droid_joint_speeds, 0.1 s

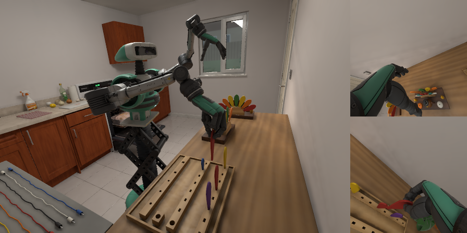R joints 116 83 -100 92 73 -71 23, 504 -522 1155, -2 -11 -99, 97 -25 1, 0, tips 15 38 124, 24 53 125, 7 54 125, -10 41 57, -22 41 52. L joints 115 3 -57 66 62 -112 54, 490 -40 1394, 0 0 -100, -100 0 0, 96, tips 15 12 123, 21 -106 124, 4 -106 125, -13 -107 122, -28 -104 102. Torso joints 332. Base. Camera 518 -1032 1402, -25 91 -33, 97 24 -8

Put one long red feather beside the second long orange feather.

[-0.09, 0.13, 0.17, 0.47, 0.31, 0.13, 0.68, 1.00, 0.000, 0.000, 0.000, 0.000, 0.000, 0.000, 0.000, 0.000, 0.000, 0.000, 0.000, 0.000, 0.000, 0.000, 0.000, 0.00, 0.00, 0.00, 0.00, 0.00, 0.00, 0.00, 0.00, 0.000, 0.000, 0.000, 0.000, 0.000, 0.000, 0.000, 0.000, 0.000, 0.000, 0.000, 0.000, 0.000, 0.000, 0.000, 0.000, 0.000, 0.000, 0.00]
